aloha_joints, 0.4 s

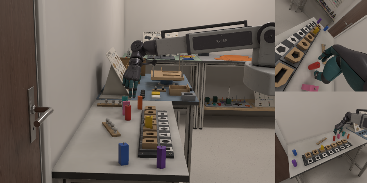R joints 18 81 128 37 -85 -108, 640 -80 122, 11 -1 -99, 12 99 0, 40, tips 15 20 121, 24 75 123, 6 75 123, -9 32 78, -18 32 70. Torso joints 693. Base. Camera 569 1588 504, 3 -98 -22, -100 -3 2
[0.321, 1.422, 0.128, 0.653, -1.487, -1.884, 0.43, 0.015, 0.020, 0.121, 0.024, 0.075, 0.123, 0.006, 0.075, 0.123, -0.009, 0.032, 0.078, -0.018, 0.032, 0.070, 0.693, 0.000, 0.000, 0.000]

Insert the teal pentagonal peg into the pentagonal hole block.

[0.466, 1.435, 0.188, 0.644, -1.477, -1.732, 0.43, 0.015, 0.020, 0.121, 0.024, 0.074, 0.123, 0.006, 0.075, 0.123, -0.009, 0.031, 0.077, -0.018, 0.033, 0.071, 0.693, 0.000, 0.000, 0.000]
